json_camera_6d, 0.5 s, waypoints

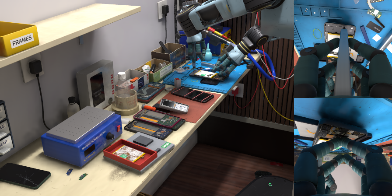R 306 -112 1647, -67 65 36, -7 43 -90, 0, tips 17 -9 128, 19 1 126, -19 6 130, -19 -4 129. L 229 -174 1694, 19 92 33, 44 -38 81, 7, tips 19 13 131, 19 -10 131, -19 -2 128, -19 8 131. Base. Camera 645, -5 -91 -42
{"right": {"position": [0.306, -0.112, 1.647], "rotation": [0.736, 0.632, 0.241, -0.071, 0.427, -0.902], "gripper": 0.000, "thumb": [0.017, -0.009, 0.128], "index": [0.019, 0.001, 0.126], "middle": [-0.019, 0.006, 0.130], "ring": [-0.019, -0.004, 0.129]}, "left": {"position": [0.229, -0.174, 1.694], "rotation": [-0.878, 0.010, 0.478, 0.439, -0.382, 0.813], "gripper": 0.007, "thumb": [0.019, 0.013, 0.131], "index": [0.019, -0.010, 0.131], "middle": [-0.019, -0.002, 0.128], "ring": [-0.019, 0.008, 0.131]}, "base": [0.000, 0.000, 0.000]}

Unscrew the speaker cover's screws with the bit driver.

{"right": {"position": [0.306, -0.104, 1.653], "rotation": [0.741, 0.629, 0.234, -0.073, 0.422, -0.903], "gripper": 0.000, "thumb": [0.019, 0.002, 0.124], "index": [0.019, -0.012, 0.119], "middle": [-0.019, -0.014, 0.118], "ring": [-0.019, 0.014, 0.118]}, "left": {"position": [0.223, -0.180, 1.718], "rotation": [-0.648, 0.493, -0.581, -0.740, -0.224, 0.635], "gripper": 0.000, "thumb": [0.019, -0.003, 0.124], "index": [0.018, 0.015, 0.117], "middle": [-0.019, 0.015, 0.118], "ring": [-0.019, -0.015, 0.118]}, "base": [0.000, 0.000, 0.000]}
